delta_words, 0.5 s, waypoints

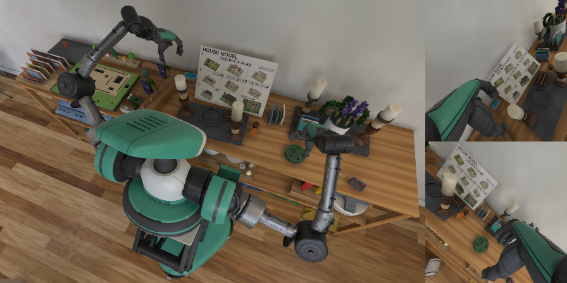R 318 698 378, 1 100 0, 21 -1 98, 65, tips 15 -1 125, 21 82 126, 4 75 125, -12 79 121, -28 76 109. L -181 597 737, 0 100 0, -71 0 -71, 64, tips 14 -7 125, 24 -86 126, 7 -86 125, -10 -40 66, -21 -39 60. Base. Camera 1815, -2 87 49, 100 2 0

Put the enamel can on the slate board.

R right 1 tipaway 0 close 17t500509500i500490500m500490500r500490500l500490500 L near 1 ccw 1 open 1t500500500i500500500m500500500r500500500l500500500 B499501500
